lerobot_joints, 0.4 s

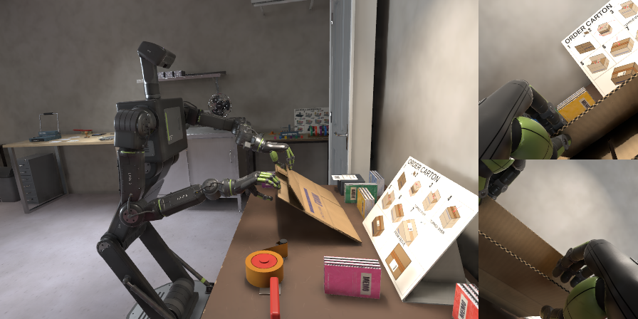R joints -7 8 -12 115 -39 -16 41, 519 -162 170, 84 2 -54, 54 7 84, 40, tips 15 19 125, 21 74 125, 4 74 126, -12 74 122, -28 77 109. L joints 71 22 -88 103 7 -80 86, 575 9 212, 47 -2 -88, -88 3 -47, 0, tips 16 -35 122, 20 -47 124, 4 -46 124, -12 -46 121, -28 -49 109. Torso joints 464. Base. Camera 593 -1136 528, -19 95 -23, 98 18 -7
{"right_j1.pos": -7.2, "right_j2.pos": 7.9, "right_j3.pos": -12.0, "right_j4.pos": 114.9, "right_j5.pos": -38.9, "right_j6.pos": -16.2, "right_j7.pos": 40.6, "right_grip.pos": 41, "right_thumb_x.pos": 15.2, "right_thumb_y.pos": 19.4, "right_thumb_z.pos": 124.7, "right_index_x.pos": 21.0, "right_index_y.pos": 74.0, "right_index_z.pos": 125.2, "right_middle_x.pos": 4.0, "right_middle_y.pos": 74.3, "right_middle_z.pos": 125.5, "right_ring_x.pos": -12.5, "right_ring_y.pos": 74.2, "right_ring_z.pos": 121.8, "right_little_x.pos": -27.6, "right_little_y.pos": 76.7, "right_little_z.pos": 109.2, "left_j1.pos": 71.0, "left_j2.pos": 21.7, "left_j3.pos": -87.5, "left_j4.pos": 103.2, "left_j5.pos": 7.0, "left_j6.pos": -79.7, "left_j7.pos": 85.8, "left_grip.pos": 0, "left_thumb_x.pos": 16.3, "left_thumb_y.pos": -34.7, "left_thumb_z.pos": 122.4, "left_index_x.pos": 20.3, "left_index_y.pos": -47.0, "left_index_z.pos": 124.3, "left_middle_x.pos": 4.5, "left_middle_y.pos": -46.2, "left_middle_z.pos": 124.5, "left_ring_x.pos": -12.2, "left_ring_y.pos": -45.6, "left_ring_z.pos": 120.9, "left_little_x.pos": -27.6, "left_little_y.pos": -48.9, "left_little_z.pos": 109.2, "t1.pos": 464.0, "forward.pos": 0.0, "left.pos": 0.0, "turn_left.pos": 0.0}

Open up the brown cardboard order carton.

{"right_j1.pos": -3.3, "right_j2.pos": 5.2, "right_j3.pos": -10.3, "right_j4.pos": 107.2, "right_j5.pos": -40.0, "right_j6.pos": -11.6, "right_j7.pos": 40.9, "right_grip.pos": 41, "right_thumb_x.pos": 15.0, "right_thumb_y.pos": 19.2, "right_thumb_z.pos": 124.7, "right_index_x.pos": 21.0, "right_index_y.pos": 74.4, "right_index_z.pos": 125.2, "right_middle_x.pos": 4.0, "right_middle_y.pos": 74.3, "right_middle_z.pos": 125.5, "right_ring_x.pos": -12.5, "right_ring_y.pos": 74.3, "right_ring_z.pos": 121.7, "right_little_x.pos": -27.5, "right_little_y.pos": 76.3, "right_little_z.pos": 109.1, "left_j1.pos": 71.0, "left_j2.pos": 21.8, "left_j3.pos": -87.4, "left_j4.pos": 103.4, "left_j5.pos": 7.1, "left_j6.pos": -79.8, "left_j7.pos": 85.9, "left_grip.pos": 0, "left_thumb_x.pos": 20.9, "left_thumb_y.pos": -71.3, "left_thumb_z.pos": 102.6, "left_index_x.pos": 18.3, "left_index_y.pos": -24.0, "left_index_z.pos": 110.3, "left_middle_x.pos": 5.3, "left_middle_y.pos": -33.5, "left_middle_z.pos": 116.6, "left_ring_x.pos": -12.2, "left_ring_y.pos": -43.6, "left_ring_z.pos": 120.9, "left_little_x.pos": -27.8, "left_little_y.pos": -48.9, "left_little_z.pos": 109.2, "t1.pos": 464.1, "forward.pos": 0.1, "left.pos": -0.1, "turn_left.pos": 0.0}
